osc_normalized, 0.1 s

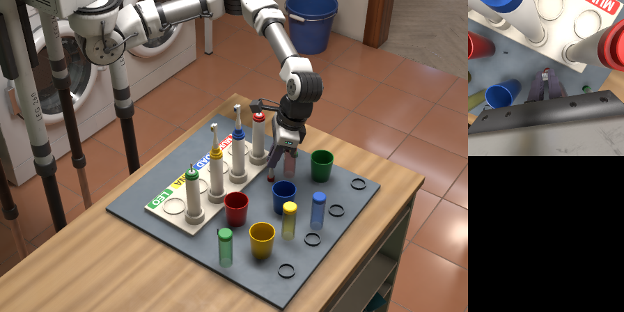R 704 72 77, -23 -18 -96, -60 80 0, 10. Base. Camera 1347 -955 1151, -45 61 -66, 81 59 -1

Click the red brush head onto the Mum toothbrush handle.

[0.000, 0.000, 0.053, 0.000, 0.000, 0.000, 1.00, 0.000, 0.000, 0.000]
